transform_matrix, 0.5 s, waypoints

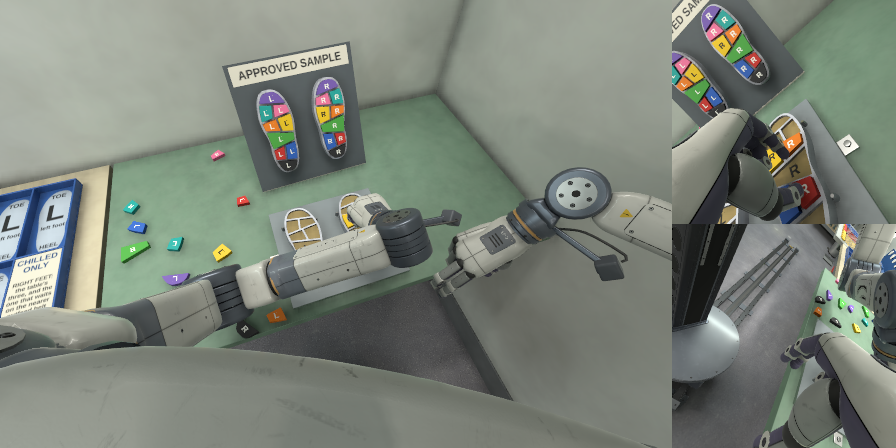R 365 -188 107, 0 1 -100, -49 87 1, 86, tips 15 -4 124, 24 98 126, 6 98 126, -10 40 66, -22 39 60. L 480 -4 61, 13 7 -99, -88 -45 -14, 18, tips 15 -24 124, 16 -70 125, 6 -44 73, -10 -40 65, -22 -39 57. Base. Head 10 57. Camera 119 12 624, 53 9 -84, 17 -99 0
right matrix: -0.872 -0.489 -0.002 0.365 -0.489 0.872 0.008 -0.188 -0.002 0.008 -1.000 0.107; gripper: 0.086; thumb: 0.015 -0.004 0.124; index: 0.024 0.098 0.126; middle: 0.006 0.098 0.126; ring: -0.010 0.040 0.066; little: -0.022 0.039 0.060
left matrix: 0.452 -0.883 0.126 0.480 -0.892 -0.448 0.065 -0.004 -0.001 -0.142 -0.990 0.061; gripper: 0.018; thumb: 0.015 -0.024 0.124; index: 0.016 -0.070 0.125; middle: 0.006 -0.044 0.073; ring: -0.010 -0.040 0.065; little: -0.022 -0.039 0.057
base: 0.000 0.000 0.000
head: 0.172 1.001

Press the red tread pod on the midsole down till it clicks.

right matrix: -0.876 -0.482 -0.010 0.365 -0.482 0.876 0.013 -0.188 0.003 0.016 -1.000 0.107; gripper: 0.087; thumb: 0.016 -0.005 0.124; middle: 0.006 0.098 0.125; ring: -0.010 0.041 0.066; little: -0.021 0.040 0.058
left matrix: 0.453 -0.881 0.136 0.482 -0.892 -0.447 0.073 -0.003 -0.004 -0.155 -0.988 0.035; gripper: 0.019; thumb: 0.015 -0.022 0.125; index: 0.016 -0.068 0.125; middle: 0.006 -0.044 0.074; little: -0.021 -0.039 0.059
head: 0.178 1.001
